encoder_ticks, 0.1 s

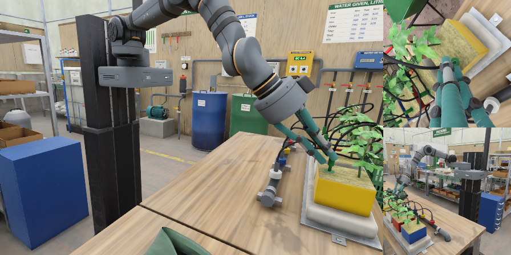R joints 52 -41 67 77 96 24 -102, 782 -147 145, 66 22 -71, -6 -94 -34, 15. Torso joints 865. Base. Camera 724 -691 320, -46 85 -25, 87 49 2
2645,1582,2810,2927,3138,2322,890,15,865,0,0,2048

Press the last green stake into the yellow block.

2632,1596,2841,2909,3132,2314,895,0,864,0,0,2048
